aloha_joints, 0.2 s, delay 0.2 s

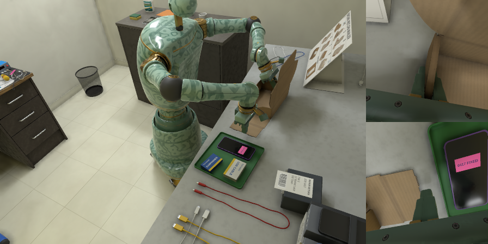R joints 127 44 -121 92 -97 87 25, 569 -266 43, -2 4 -100, -17 -98 -4, 0. L joints 104 35 -98 106 74 -80 96, 624 114 24, 58 -9 -81, -15 -99 0, 9. Torso joints 192. Base. Camera 782 -1042 814, -42 62 -66, 87 48 -11
[1.810, 0.605, -1.711, 1.858, 1.297, -1.401, 1.672, 0.08, 2.218, 0.762, -2.121, 1.605, -1.697, 1.518, 0.445, 0.00, 0.192, 0.000, 0.000, 0.000]

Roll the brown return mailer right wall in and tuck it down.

[1.794, 0.608, -1.717, 1.865, 1.251, -1.390, 1.686, 0.07, 2.212, 0.767, -2.126, 1.611, -1.706, 1.503, 0.431, 0.01, 0.191, 0.000, 0.000, 0.000]
